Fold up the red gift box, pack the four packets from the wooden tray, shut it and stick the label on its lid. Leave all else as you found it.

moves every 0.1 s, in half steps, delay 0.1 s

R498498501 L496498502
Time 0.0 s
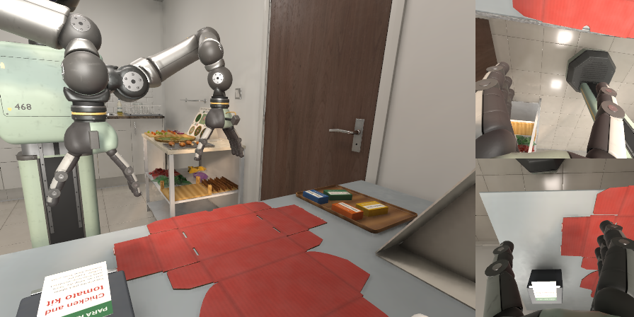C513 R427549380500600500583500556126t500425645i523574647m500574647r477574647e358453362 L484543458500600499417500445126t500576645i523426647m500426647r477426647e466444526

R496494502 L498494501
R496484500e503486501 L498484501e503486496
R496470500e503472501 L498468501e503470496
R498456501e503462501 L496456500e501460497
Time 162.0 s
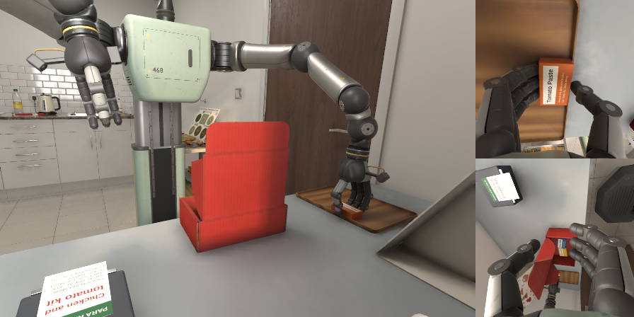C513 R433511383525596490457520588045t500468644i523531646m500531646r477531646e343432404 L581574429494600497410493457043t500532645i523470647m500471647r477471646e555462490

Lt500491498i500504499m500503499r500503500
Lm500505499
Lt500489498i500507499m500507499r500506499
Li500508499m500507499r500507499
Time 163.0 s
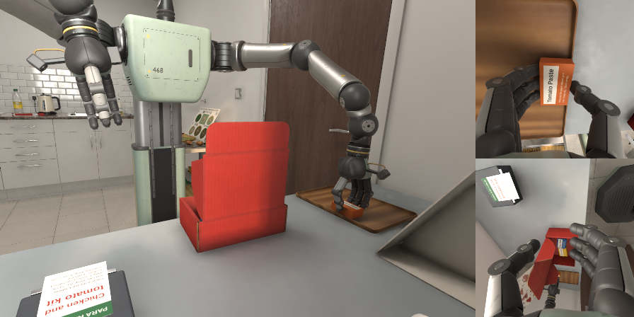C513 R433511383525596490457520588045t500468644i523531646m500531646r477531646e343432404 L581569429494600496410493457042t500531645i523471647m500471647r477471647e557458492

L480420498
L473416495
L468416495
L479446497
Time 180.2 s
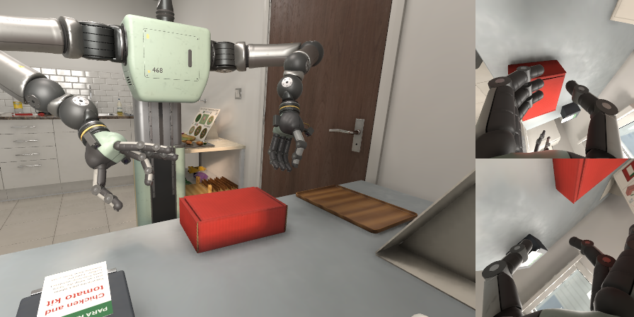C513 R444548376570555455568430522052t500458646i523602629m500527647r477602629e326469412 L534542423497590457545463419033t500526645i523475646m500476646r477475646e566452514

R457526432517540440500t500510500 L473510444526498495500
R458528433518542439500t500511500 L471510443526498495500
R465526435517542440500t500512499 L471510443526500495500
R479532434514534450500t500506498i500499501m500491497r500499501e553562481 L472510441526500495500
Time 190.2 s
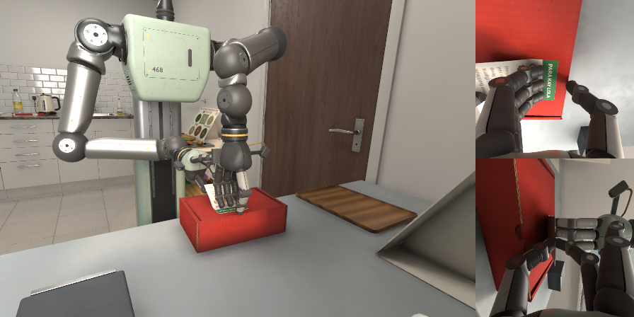C513 R486554416563526426517403480000t500492644i523585643m500506646r477581644e369540452 L498559393502600495544494410031t500526645i523477646m500477645r477477645e521459460

Rt500506498i500503498m500490496 Lm500496503r500496503
R499496502t500502499i500501499m500497498 Li500497503m500495503r500495503
R499492502t500499500i500501500m500501500 L501518503
R499492502 L501520503i500496502
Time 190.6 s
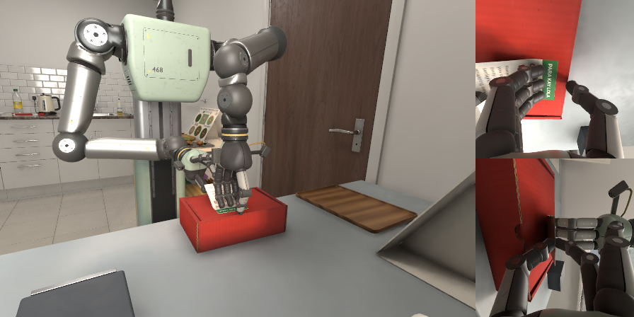C513 R486554416563526426517403480000t500492644i523583644m500506646r477581644e369540452 L498558393502600495544494410031t500526645i523477646m500477646r477477646e521459460

R499492502t500499500i500502499m500501500 L500522504m500494502r500494502
R499492502t500500499m500502500 L500524504
R501492503t500498499i500503498m500504500r500503499
R501492503t500494499i500507495m500508500r500509495 L500526504i500496502m500494502
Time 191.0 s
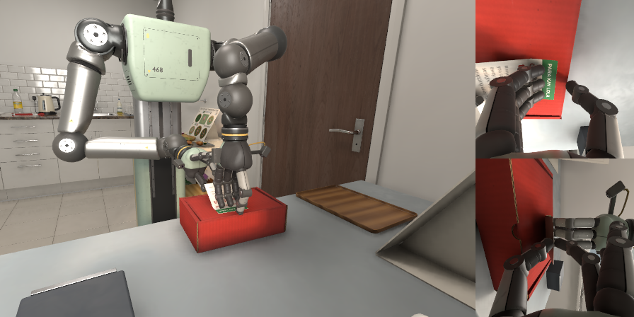C513 R486553416563526426517403480002t500488645i523585642m500507646r477581644e369540452 L498558393502600495544494410032t500526645i523476647m500477646r477477646e521459460

R499492502t500490499m500511501r500510493 Lm500493502r500493502
Rt500489499i500512491m500510501r500508494
R500498500t500491498i500511492r500512491 Li500495502
Rt500494499m500503500r500513490 Lm500493502
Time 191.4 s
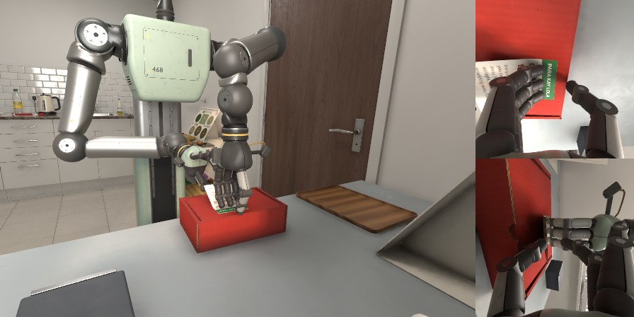C513 R486552416563526426517403480022t500478645i523590639m500518647r477589640e369540452 L498558393502600495544494411032t500526645i523476647m500477646r477477646e521459460

Rt500496499i500512490 Lm500492502
Rt500499500i500508493r500507494 Lr500492503
Ri500507494
Rt500501500r500502498
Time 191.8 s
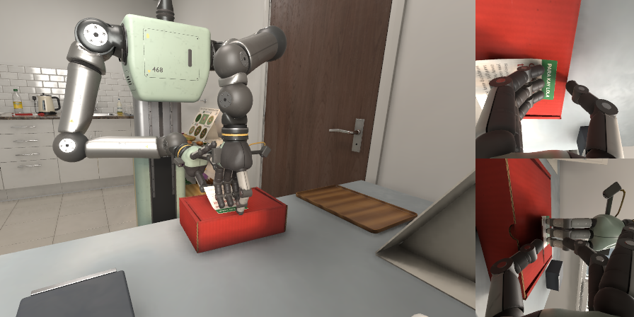C513 R486552416563526426517403480028t500473644i523599632m500519647r477601631e369540452 L498558393502600495544494411032t500526645i523476647m500476646r477476646e521459460

Rt500502501 Lm500492502
Rt500503501
Rt500503501r500503498
Rt500504501 Lm500491502r500491502
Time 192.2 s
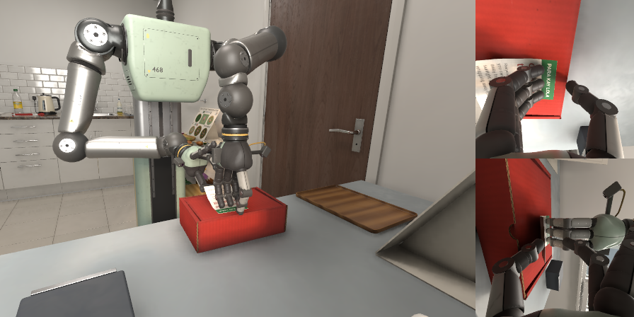C513 R486552416563526426517403480027t500475645i523603629m500520647r477600631e369540452 L498558393502600495544494411032t500526645i523476647m500476646r477476646e521459460

R498500503t500503500r500502498
R496500511t500503500
R495500513
R494500515 Li500496502
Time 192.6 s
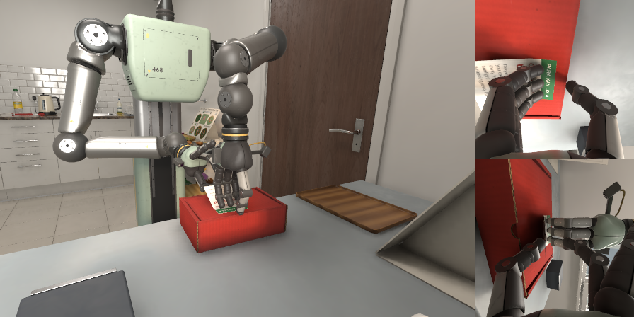C513 R485552417562526426517403480026t500476646i523603629m500520647r477603629e369540453 L498558393502600495544494411033t500526645i523475647m500475646r477475646e521459460

R494498515 Lr500492503
R494498515t500505498
R495498516
R495496516t500507497
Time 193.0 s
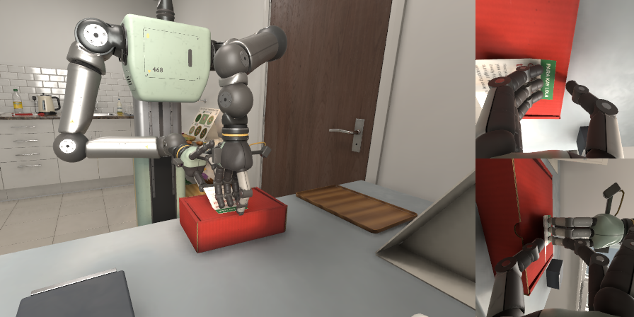C513 R484552418562526426517403481027t500475646i523603629m500520647r477603629e368540454 L498558393502600495544495410035t500526645i523474647m500474647r477474647e521459460

R495496516
R495498516t500507497 Li500497501m500495502r500494502
R494498518t500507496e495506520 Li500498501
R494498515t500503499e494508526 Lm500496502r500495502
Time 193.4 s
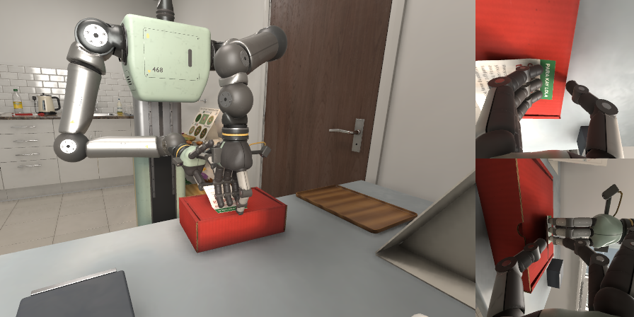C513 R483552421563526426517403480021t500480644i523603629m500520647r477603629e367541457 L498558393502600495544495410035t500526645i523474647m500473647r477474647e521459460

R499500506t500499501e496506519 Lm500496502
R500500504t500497502 Li500498501m500496502
R498500503 Lm500496502r500495502
hold
